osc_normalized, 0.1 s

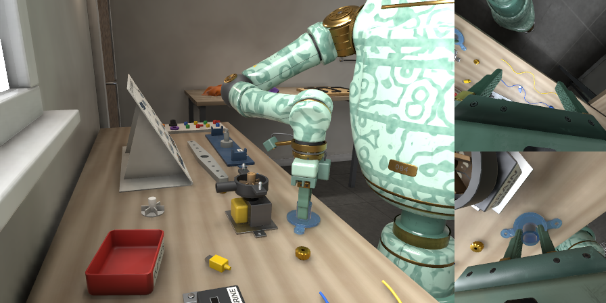R 319 -111 29, 0 1 -100, -83 -56 0, 31. L 319 249 286, -1 0 -100, -1 100 0, 110. Base. Camera 847 328 366, -57 -77 -30, -81 59 0

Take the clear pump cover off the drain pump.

[0.000, 0.000, 0.000, 0.000, 0.000, 0.000, 0.16, 0.000, 0.000, 0.000, 0.000, 0.000, 0.000, -1.00, 0.000, 0.000, 0.000]
